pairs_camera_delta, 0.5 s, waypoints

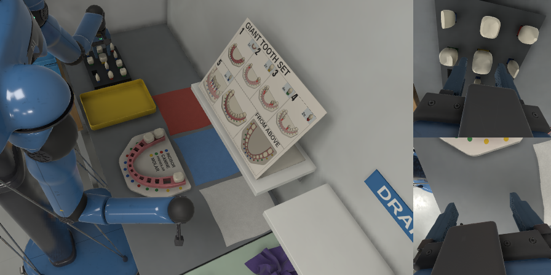R -119 259 1173, -22 25 94, 94 -21 27, 94. L -511 -413 1685, -11 58 81, 90 -30 33, 52. Base. Camera 1252, 10 -57 -81

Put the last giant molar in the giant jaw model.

R: position x=+0 y=+0 z=+0 | L: position x=-2 y=+14 z=+19 | base forward=+0 left=+0 turn_left=+0.0
